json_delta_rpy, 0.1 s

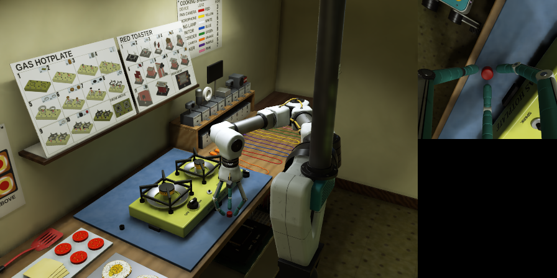R 344 -200 35, 0 0 -100, 100 -4 0, 34, tips 0 -24 200, 21 12 200, -20 12 199. Base. Camera -216 832 914, 48 -76 -44, -85 -53 -1

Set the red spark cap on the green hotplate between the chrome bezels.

{"arm": {"position": {"x": -0.5, "y": -0.1, "z": -0.6}, "grip": 0.19}}
